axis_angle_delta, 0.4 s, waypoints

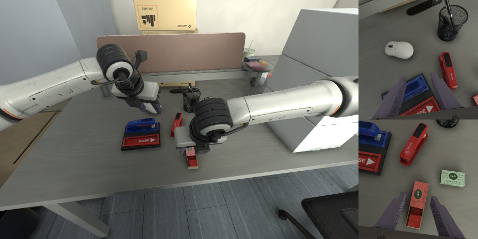R 461 -73 38, 41 4 -91, 8 -100 -1, 56. L 601 68 113, 49 -15 -86, -29 -96 0, 56. Base. Head -5 41. Camera 154 -6 448, 75 -6 -66, -8 -100 0

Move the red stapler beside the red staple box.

right position: -1.2 0.0 2.1; rotation: 0.26 0.07 0.96 28.1
left position: 0.1 -3.1 -0.7
base: 0.0 0.0 0.0
